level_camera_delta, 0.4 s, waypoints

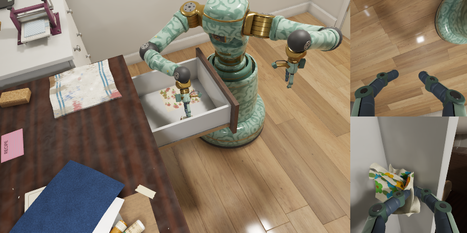R -37 876 746, 7 78 -62, 26 -61 -75, 0, tips 0 -3 97, 0 8 98. L 322 714 735, 0 100 0, 10 0 100, 22, tips 0 17 97, 0 -16 97. Camera 1528, -8 76 65, 99 10 0

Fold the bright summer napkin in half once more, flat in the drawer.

R496502511515500505500t500513493i500480489 L500500500500500500501t500500500i500500500
